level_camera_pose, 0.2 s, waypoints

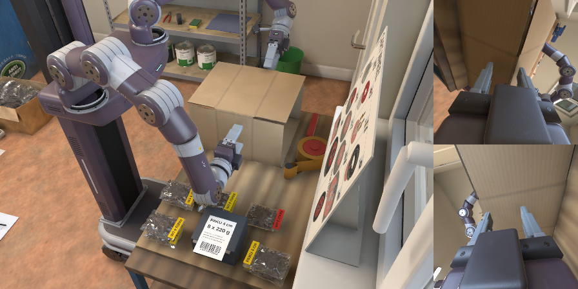R 20 745 808, 40 -1 92, 0 100 1, 63. L 145 694 1104, -32 57 -76, -22 -82 -53, 55. Base. Camera 896, -4 69 72, 100 6 0
R505686452540499592500600501063 L536674526468557424478418447055 B500500500

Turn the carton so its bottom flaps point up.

hold
